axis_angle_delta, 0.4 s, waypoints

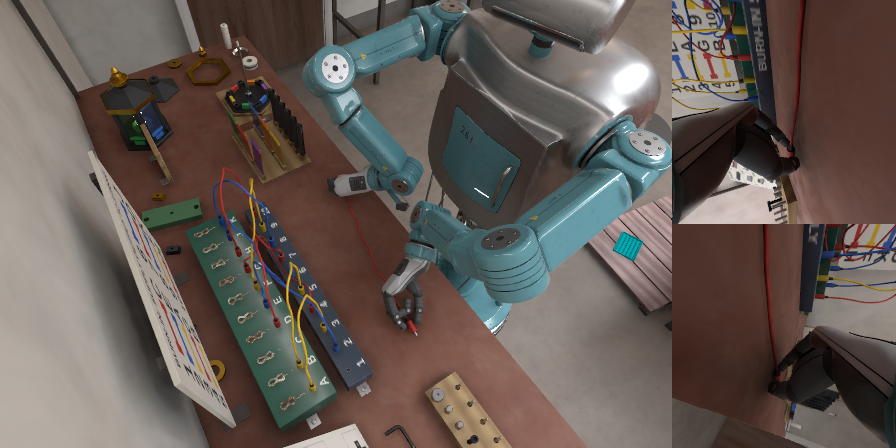R 369 -219 13, -14 -75 -64, 98 -22 4, 10, tips 14 29 125, 15 65 126, 7 43 74. L 445 189 13, 12 76 -64, -99 13 -4, 9, tips 15 -30 124, 15 -65 125, 6 -43 74. Base. Camera 745 401 890, -28 -48 -83, -85 52 -2

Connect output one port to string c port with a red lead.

right position: 0.0 0.0 -0.1; gripper: 0.4; thumb: 0.0 0.5 0.0; index: 0.0 -0.5 0.0; middle: 0.0 0.0 0.0
left position: 0.0 0.0 -0.2; rotation: -0.75 0.32 -0.58 0.1; gripper: 0.7; thumb: 0.0 -0.3 0.1; index: 0.0 0.2 0.0; middle: 0.0 0.0 -0.1
